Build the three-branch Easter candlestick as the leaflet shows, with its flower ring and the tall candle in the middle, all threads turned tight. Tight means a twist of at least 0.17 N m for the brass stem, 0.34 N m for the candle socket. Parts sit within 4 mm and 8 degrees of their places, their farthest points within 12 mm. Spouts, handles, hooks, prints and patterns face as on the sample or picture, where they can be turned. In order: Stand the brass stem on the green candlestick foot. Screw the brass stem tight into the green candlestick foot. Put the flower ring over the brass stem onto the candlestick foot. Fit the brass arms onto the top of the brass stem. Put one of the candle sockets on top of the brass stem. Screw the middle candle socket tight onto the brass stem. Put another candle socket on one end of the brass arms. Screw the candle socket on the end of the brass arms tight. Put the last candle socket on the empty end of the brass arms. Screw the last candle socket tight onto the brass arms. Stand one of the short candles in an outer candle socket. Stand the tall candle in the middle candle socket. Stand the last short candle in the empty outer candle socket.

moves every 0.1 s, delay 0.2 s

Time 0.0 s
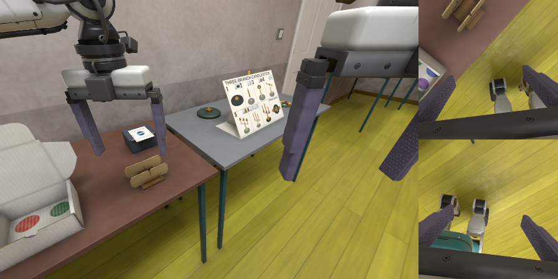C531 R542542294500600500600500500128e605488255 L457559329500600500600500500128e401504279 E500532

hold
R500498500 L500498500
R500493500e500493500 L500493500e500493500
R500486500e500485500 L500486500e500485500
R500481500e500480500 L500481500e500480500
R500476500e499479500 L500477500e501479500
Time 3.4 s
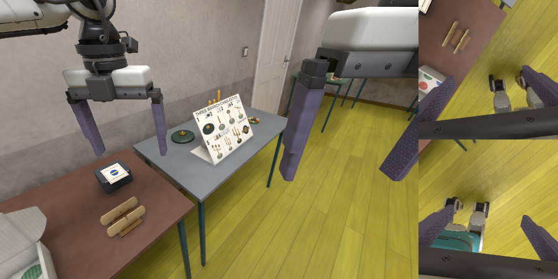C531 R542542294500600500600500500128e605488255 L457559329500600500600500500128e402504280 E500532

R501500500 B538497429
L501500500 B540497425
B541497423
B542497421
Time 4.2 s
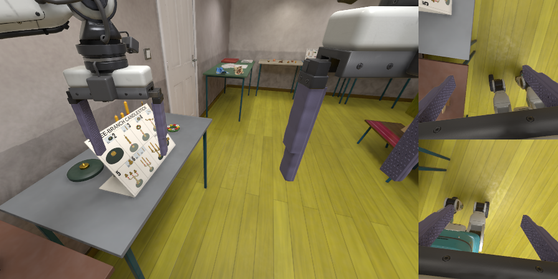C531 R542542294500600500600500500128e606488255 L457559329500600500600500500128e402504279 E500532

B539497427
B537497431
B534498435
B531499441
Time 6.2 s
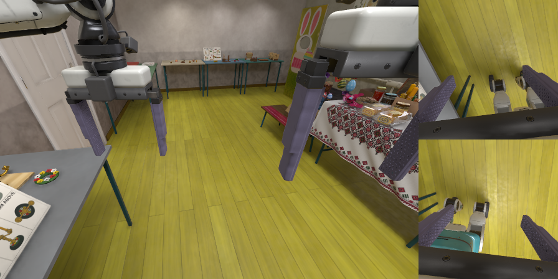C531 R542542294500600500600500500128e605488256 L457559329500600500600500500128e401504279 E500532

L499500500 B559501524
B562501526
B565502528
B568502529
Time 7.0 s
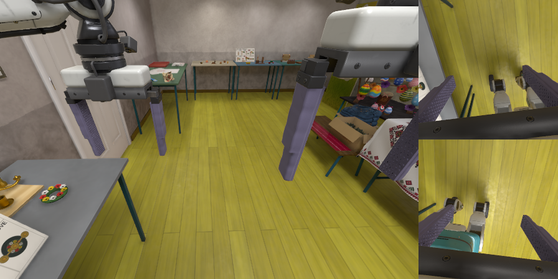C531 R542542294500600500600500500128e605488255 L456559329500600500600500500128e401504279 E500532

B568502529
B566502528
B564501526
B560501525
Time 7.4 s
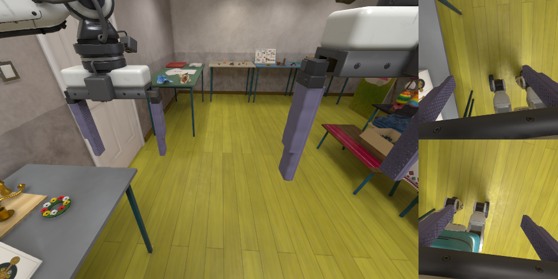C531 R542542294500600500600500500128e605488255 L456559329500600500600500500128e401504279 E500532

B555501523
B550501521
B545501519
B540501517
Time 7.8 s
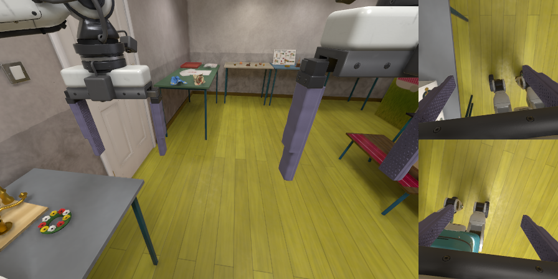C531 R542542294500600500600500500128e605488255 L456559329500600500600500500128e401504279 E500532

L501500500 B534500514
B527500511
B519500508
B512500506
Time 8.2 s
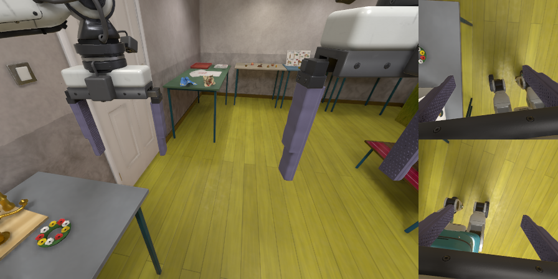C531 R542542294500600500600500500128e605488255 L457559329500600500600500500128e402504279 E500532

B506500503
B502500503
B500500509
B501500517
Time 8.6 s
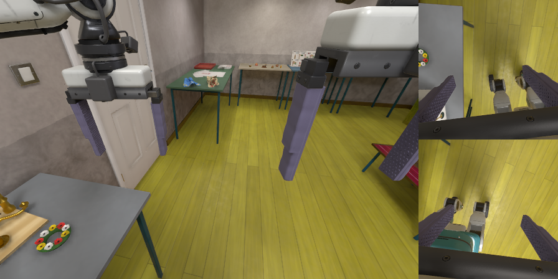C531 R542542294500600500600500500128e605488255 L457559329500600500600500500128e402504279 E500532

L499500500 B502500525
B502500533
L499500500 B503500540
L499500499 B504500547
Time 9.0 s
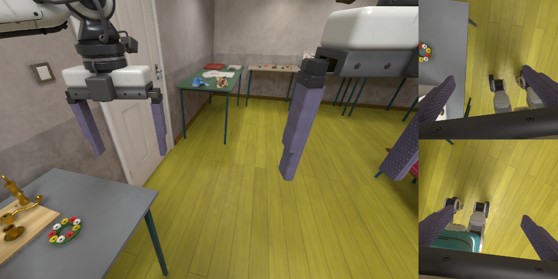C531 R542542294500600500600500500128e605488255 L457559329500600500600500500128e401504279 E500532

R499500501 B504500553
R499500501 L499500500 B504501558
B504501563
B504500568
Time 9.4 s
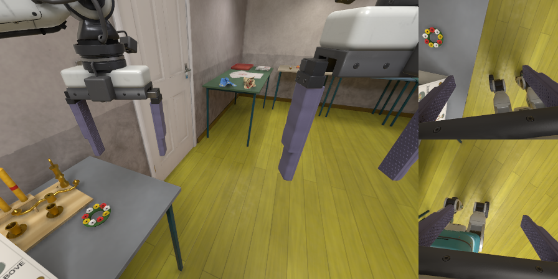C531 R542542294500600500600500500128e605488256 L456559329500600500600500500128e401504279 E500532

B505500573
R500500500 B505500576
B505500578
B506500580
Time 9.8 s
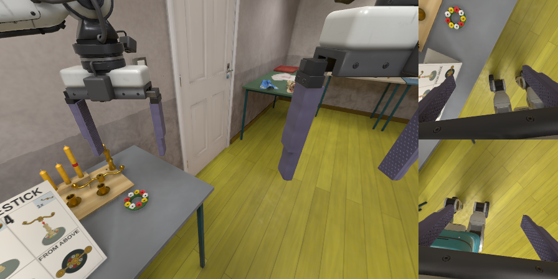C531 R542542294500600500600500500128e605488256 L456559329500600500600500500128e401504279 E500532

B506501581
B505501581
B505501581
L499500499 B505500580
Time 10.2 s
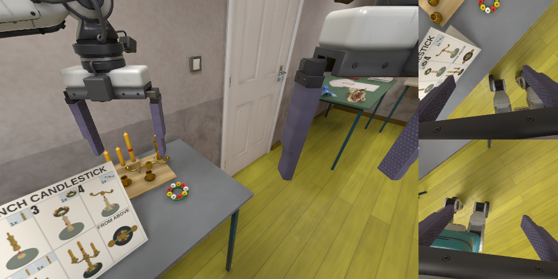C531 R542542294500600500600500500128e605488255 L456559329500600500600500500128e401504279 E500532

B505500577
B505500574
B505500571
B505500567
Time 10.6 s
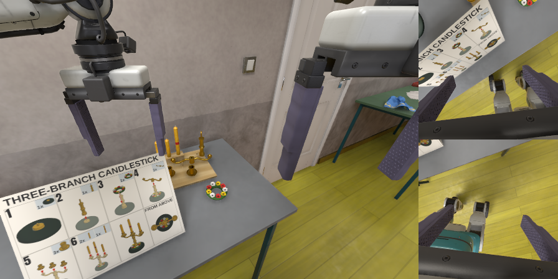C531 R542542294500600500600500500128e605488256 L456559329500600500600500500128e401504279 E500532

L501500500 B505500563
B504501557
B503501551
B503500544
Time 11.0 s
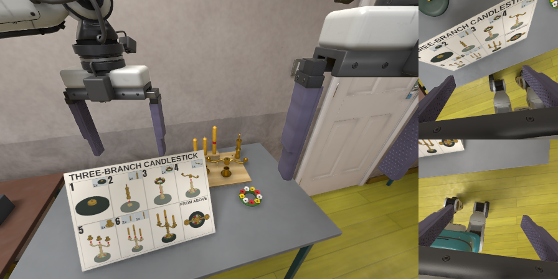C531 R542542294500600500600500500128e605488256 L456559329500600500600500500128e401504279 E500532

B503500538
B502500531
R501500500 B501500523
L501500500 B501500515
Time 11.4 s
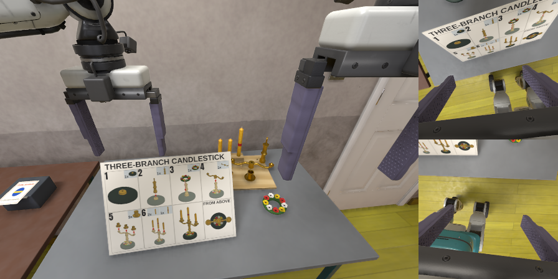C531 R542542294500600500600500500128e605488256 L456559329500600500600500500128e401504279 E500532

R501500499 B501500508
hold
hold
hold
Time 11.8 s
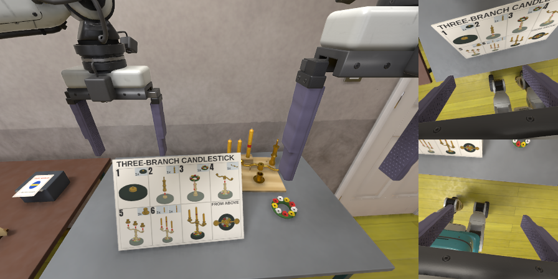C531 R542542294500600500600500500128e605488255 L457559329500600500600500500128e401504279 E500532

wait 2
B500500501
B501500510
B503500524
B505500540
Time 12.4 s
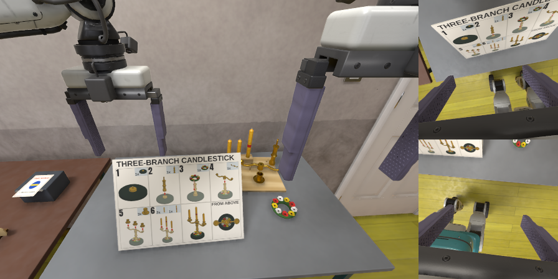C531 R542542294500600500600500500128e605488256 L456559329500600500600500500128e401504279 E500532

R498500501 L498501500 B507500553
B508501562
L499500500 B508501566
B508500567
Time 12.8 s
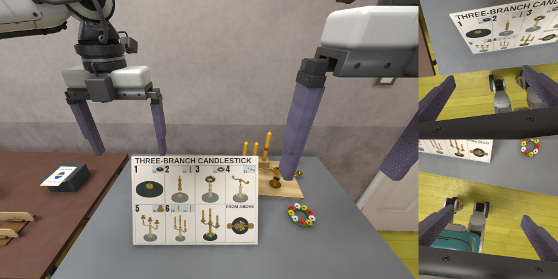C531 R542542294500600500600500500128e603488259 L456559329500600500600500500128e399504277 E500532

B508500564
B507500557
B505501546
B504501532
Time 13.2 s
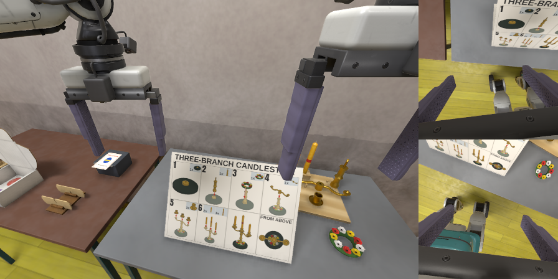C531 R542542294500600500600500500128e604488258 L456559329500600500600500500128e400504277 E500532

B502500516
L502500500 B505500507
R502500499 B517500512
B533500524
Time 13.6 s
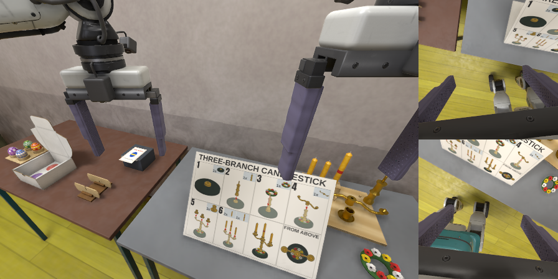C531 R542542294500600500600500500128e605488256 L456559329500600500600500500128e401504279 E500532

R499502505 L498502504 B546501534
B552502539
R499500501 B552502539
B544502534
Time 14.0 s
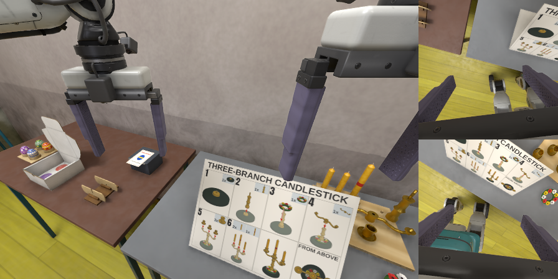C531 R542542294500600500600500500128e604488260 L456559329500600500600500500128e400504280 E500532

B531501525
B515500512
R501499496
hold
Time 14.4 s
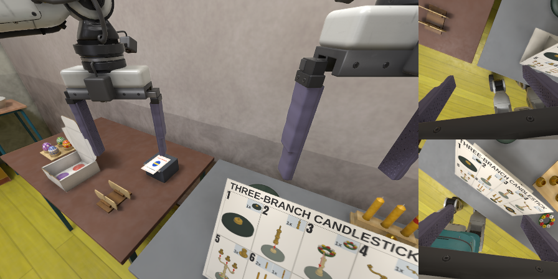C532 R542542294500600499600500500128e605488255 L456559329500600500600500500128e401504279 E500532

hold
L500501502
hold
hold
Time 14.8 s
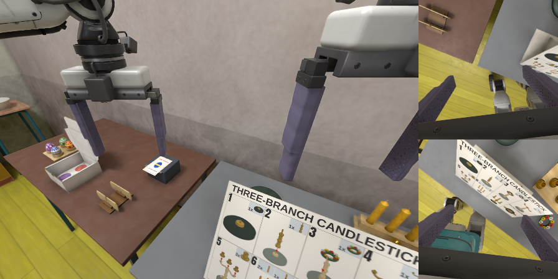C531 R542542294500600500600500500128e605488256 L456559329500600500600500500128e401504279 E500532

hold
hold
hold
E488502
E462505
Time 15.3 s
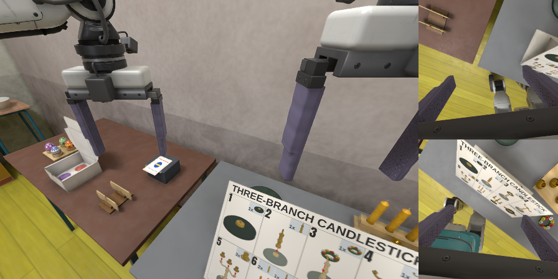C531 R542542294500600500600500500128e605488256 L457559329500600500600500500128e401504279 E500532

E428509
E401512
E388514
E395513
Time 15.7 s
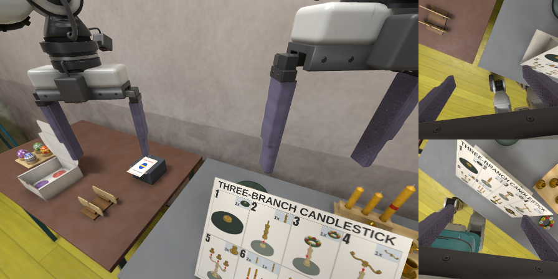C533 R529541301500600500598500519128e598488275 L438558319500600500598500519128e394504260 E489534

E420510
hold
hold
hold
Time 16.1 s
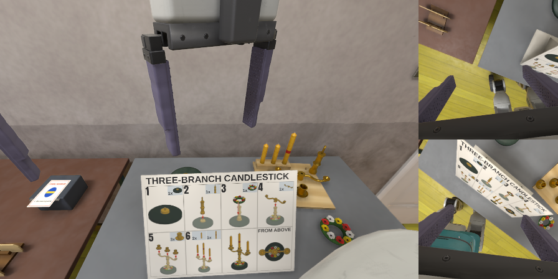C536 R496540307500600500581500558128e570487312 L407557286500600500581500558128e390502214 E465537

hold
hold
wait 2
R508504507500501500460
R516508514500502500460
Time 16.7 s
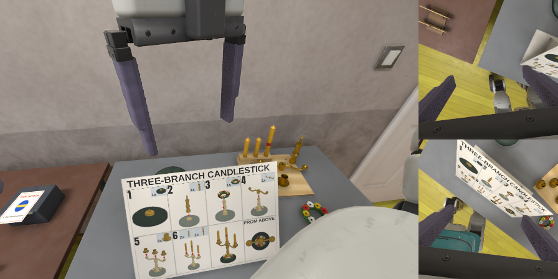C536 R493540307500600500579500561128e567486315 L404557282500600500579500562128e391502209 E462537

R526512523500504500460
R534515530500506500500e533523506
R540519535500508500460e537528504
R542520537500510499462e536532504
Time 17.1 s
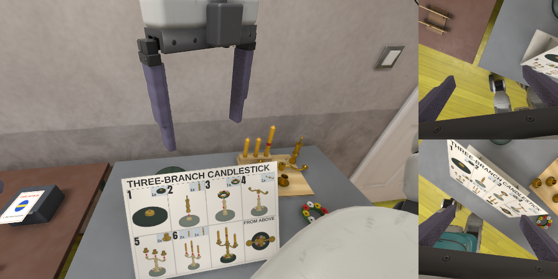C536 R502544315499600500582501558100e578494318 L404557282500600500579500562128e391502209 E462537

R543521538500512499500e533539506
R543521538501514499500e530541504
R543521538501514499500
R543521538501514499500
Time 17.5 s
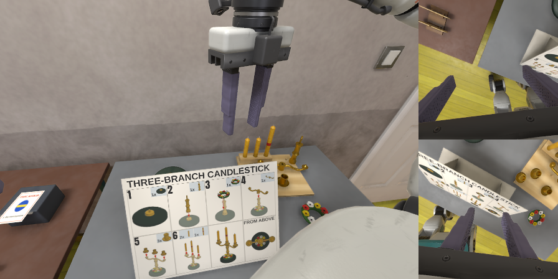C536 R520553331499600499590501544051e593511320 L404557282500600500579500562128e391502209 E462537

R543522538501514499500
R543522539501514499500
R543522539500514499500
R543522538500514499500
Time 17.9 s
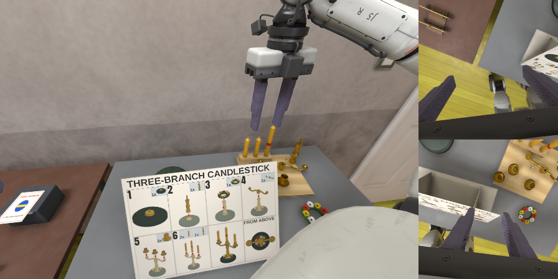C536 R539563348499600500597501523051e603527318 L404557282500600500579500562128e391502209 E462537

R543522538501514499500
R543523539501514499500
R543523539501514499500
R542523538501514499500
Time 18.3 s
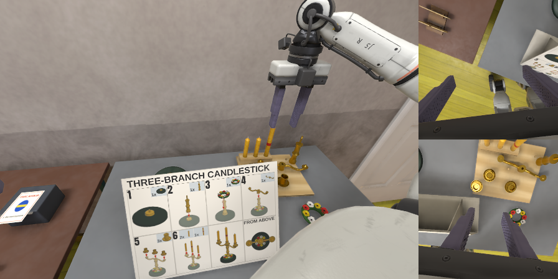C536 R558573364499600499600501502051e607536316 L404557282500600500579500562128e391502209 E462537

R542524538502514499500
R541525538502514499500
R541526538501514499500
R540527538501513499500
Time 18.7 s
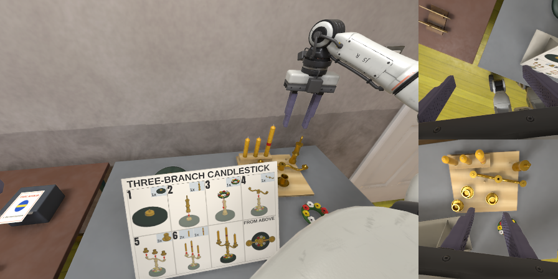C536 R577584381499600499598501481051e606537316 L404557282500600500579500562128e391502209 E462537

R536528534502511499500
R531527529502509499500
R521523522502507499500
R511518514501505499500
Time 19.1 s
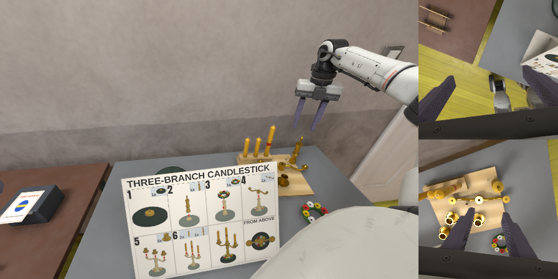C536 R593597395499600499593500463051e599534322 L404557282500600500579500562128e391502209 E462537

R504510507
hold
hold
R500500501501500500500
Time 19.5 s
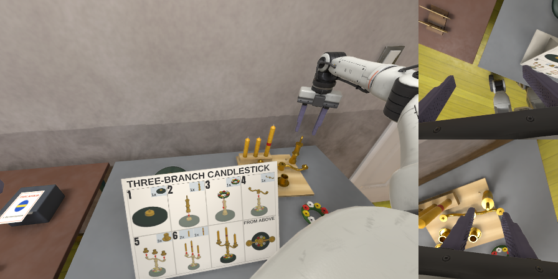C536 R598603400500600499591500458051e595534325 L404557282500600500579500562128e391502209 E462537

hold
R500501501
R500506502
R500514503
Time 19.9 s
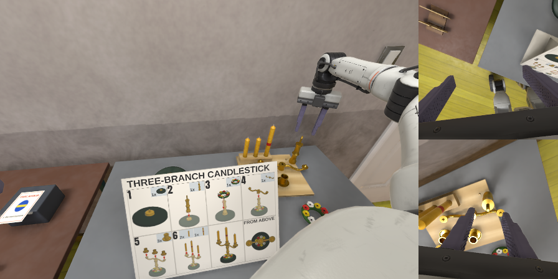C536 R598603400500600500591500458051e596534325 L404557282500600500579500562128e391502209 E462537

R500523502
R500531501
R500538500
R500541500
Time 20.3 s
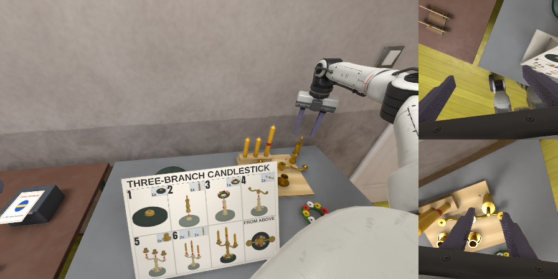C536 R598611401500600500591500458051e594537327 L404557282500600500579500562128e391502209 E462537

R500539501
R500534501
R500525500
R500516500
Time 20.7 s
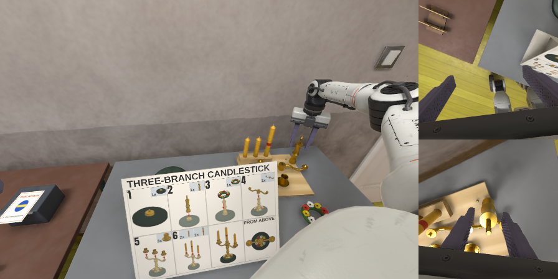C536 R598629401500600500591500458051e590543329 L404557282500600500579500562128e391502209 E462537

R500508500
hold
hold
R500500500500500500460
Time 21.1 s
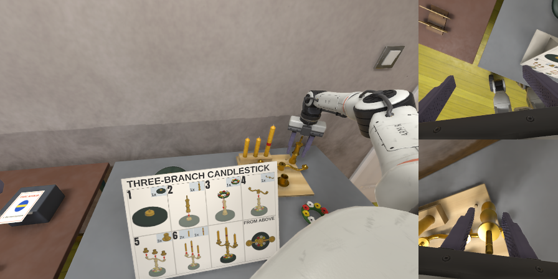C536 R598635401500600500591500458051e589545330 L404557282500600500579500562128e391502209 E462537

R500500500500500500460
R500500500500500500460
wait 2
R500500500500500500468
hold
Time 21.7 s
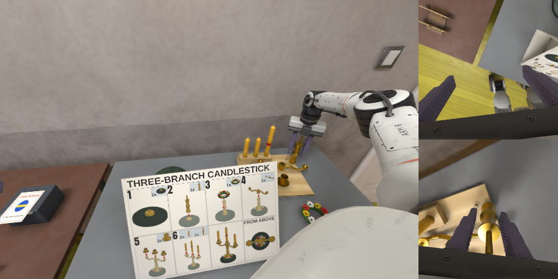C536 R598635401500600500591500458030e589545330 L404557282500600500579500562128e391502209 E462537

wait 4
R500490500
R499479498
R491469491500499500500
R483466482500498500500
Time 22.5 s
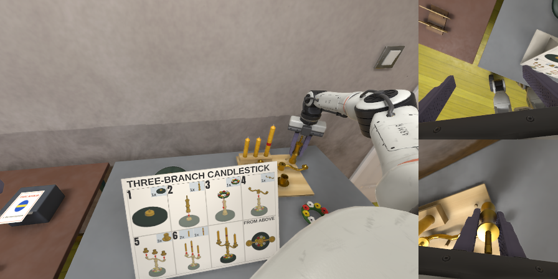C536 R598632401500600500591500458031e591542328 L404557282500600500579500562128e391502209 E462537

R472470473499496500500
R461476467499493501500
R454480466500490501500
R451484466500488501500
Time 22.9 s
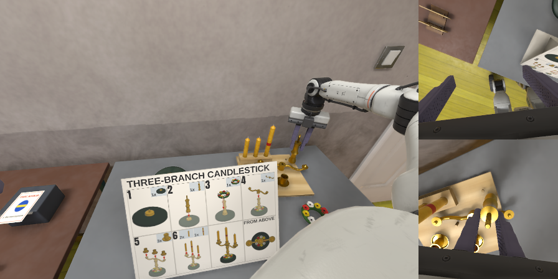C536 R588619392501600500593499462029e605540318 L404557282500600500579500562128e391502209 E462537

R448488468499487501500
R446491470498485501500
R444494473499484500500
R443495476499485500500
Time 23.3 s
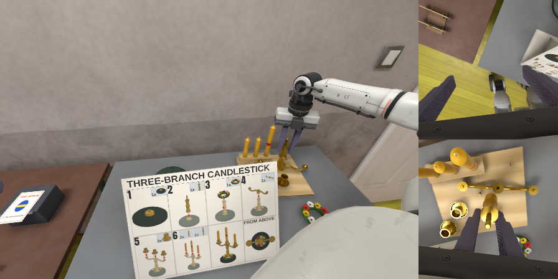C536 R567613378500600501598500479029e608541315 L404557282500600500579500562128e391502209 E462537

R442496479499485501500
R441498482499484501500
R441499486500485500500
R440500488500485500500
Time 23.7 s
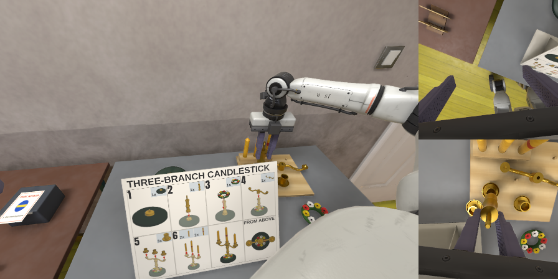C536 R542611368500600500600500503029e599537323 L404557282500600500579500562128e391502209 E462537

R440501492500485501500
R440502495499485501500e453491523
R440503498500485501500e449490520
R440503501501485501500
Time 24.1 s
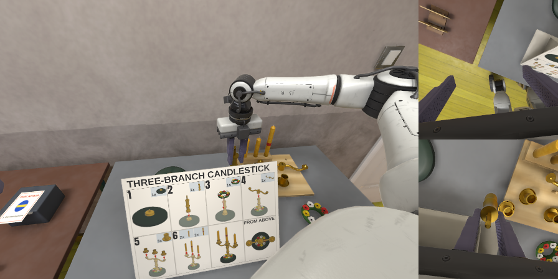C536 R516611363500600500597500526029e580533334 L404557282500600500579500562128e391502209 E462537

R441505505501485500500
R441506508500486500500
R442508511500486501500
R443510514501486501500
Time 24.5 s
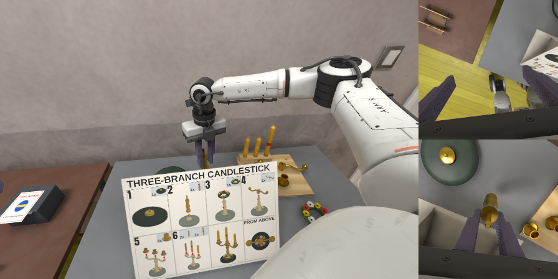C536 R489614364501600500588499548029e554532340 L404557282500600500579500562128e391502209 E462537

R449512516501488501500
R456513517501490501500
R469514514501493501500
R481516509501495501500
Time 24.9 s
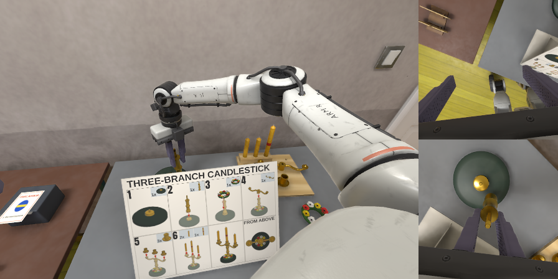C536 R465619370500600499577501564029e528539337 L404557282500600500579500562128e391502209 E462537

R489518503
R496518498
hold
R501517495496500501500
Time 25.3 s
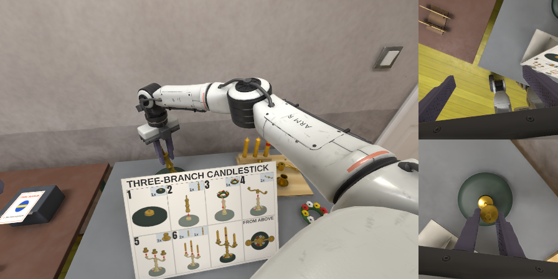C536 R457619375501600503573497568029e520541335 L404557282500600500579500562128e391503210 E462537

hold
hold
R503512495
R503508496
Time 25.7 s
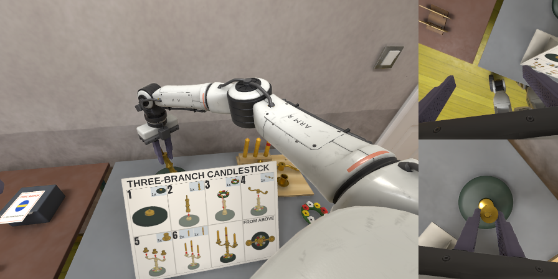C536 R457619375500600504573497568029e520540335 L404557282500600500579500562128e391502210 E462537

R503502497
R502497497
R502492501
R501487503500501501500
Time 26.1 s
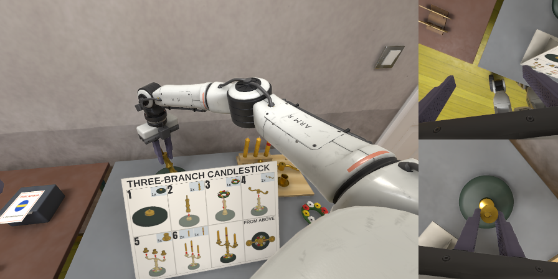C536 R457619374500600501573499569029e520540334 L404557282500600500579500562128e391502209 E462537

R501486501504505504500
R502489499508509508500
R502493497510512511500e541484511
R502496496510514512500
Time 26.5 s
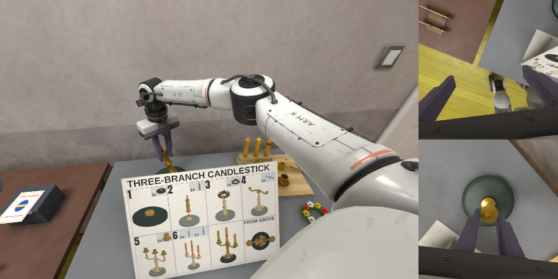C536 R457615374496600505576500565029e529536337 L404557282500600500579500562128e391502209 E462537

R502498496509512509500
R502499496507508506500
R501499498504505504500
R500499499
